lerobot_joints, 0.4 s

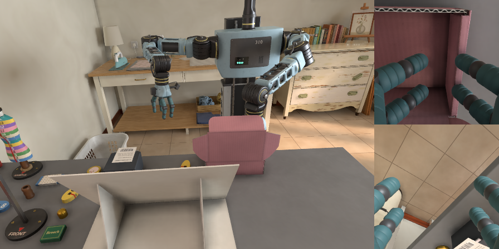R joints 74 108 -80 130 85 -82 -12, 318 -439 913, 6 -8 -99, 82 57 0, 73, tips 18 -44 131, 19 45 131, -19 44 131, -19 -45 131. L joints 90 -15 -115 41 107 -75 -38, 524 -72 837, 0 4 -100, 2 100 4, 25, tips 18 25 128, 19 -16 127, -19 -16 127, -19 24 128. Torso joints 658. Base. Camera 1236 -294 1332, -88 -3 -47, 0 100 -6
{"right_j1.pos": 74.1, "right_j2.pos": 108.2, "right_j3.pos": -79.5, "right_j4.pos": 129.6, "right_j5.pos": 85.1, "right_j6.pos": -81.9, "right_j7.pos": -12.5, "right_grip.pos": 65, "right_thumb_x.pos": 18.3, "right_thumb_y.pos": -44.0, "right_thumb_z.pos": 131.2, "right_index_x.pos": 18.6, "right_index_y.pos": 44.8, "right_index_z.pos": 131.3, "right_middle_x.pos": -18.6, "right_middle_y.pos": 44.1, "right_middle_z.pos": 131.0, "right_ring_x.pos": -18.6, "right_ring_y.pos": -44.9, "right_ring_z.pos": 130.7, "left_j1.pos": 89.7, "left_j2.pos": -15.0, "left_j3.pos": -114.9, "left_j4.pos": 41.1, "left_j5.pos": 107.5, "left_j6.pos": -75.5, "left_j7.pos": -37.6, "left_grip.pos": 22, "left_thumb_x.pos": 18.3, "left_thumb_y.pos": 25.4, "left_thumb_z.pos": 128.3, "left_index_x.pos": 18.6, "left_index_y.pos": -16.0, "left_index_z.pos": 127.2, "left_middle_x.pos": -18.6, "left_middle_y.pos": -16.4, "left_middle_z.pos": 126.9, "left_ring_x.pos": -18.6, "left_ring_y.pos": 24.5, "left_ring_z.pos": 128.3, "t1.pos": 658.2, "forward.pos": 0.0, "left.pos": 0.0, "turn_left.pos": 0.0}

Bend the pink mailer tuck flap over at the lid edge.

{"right_j1.pos": 74.3, "right_j2.pos": 108.6, "right_j3.pos": -79.3, "right_j4.pos": 130.0, "right_j5.pos": 85.2, "right_j6.pos": -82.1, "right_j7.pos": -12.5, "right_grip.pos": 65, "right_thumb_x.pos": 18.4, "right_thumb_y.pos": -44.6, "right_thumb_z.pos": 131.2, "right_index_x.pos": 18.6, "right_index_y.pos": 44.9, "right_index_z.pos": 131.3, "right_middle_x.pos": -18.6, "right_middle_y.pos": 44.2, "right_middle_z.pos": 131.3, "right_ring_x.pos": -18.6, "right_ring_y.pos": -45.2, "right_ring_z.pos": 130.7, "left_j1.pos": 92.7, "left_j2.pos": -10.3, "left_j3.pos": -113.4, "left_j4.pos": 49.3, "left_j5.pos": 108.1, "left_j6.pos": -73.9, "left_j7.pos": -34.6, "left_grip.pos": 11, "left_thumb_x.pos": 18.3, "left_thumb_y.pos": 25.1, "left_thumb_z.pos": 130.4, "left_index_x.pos": 18.6, "left_index_y.pos": -25.1, "left_index_z.pos": 130.5, "left_middle_x.pos": -18.6, "left_middle_y.pos": -25.4, "left_middle_z.pos": 130.6, "left_ring_x.pos": -18.6, "left_ring_y.pos": 25.1, "left_ring_z.pos": 130.3, "t1.pos": 657.5, "forward.pos": 0.0, "left.pos": 0.0, "turn_left.pos": 0.0}
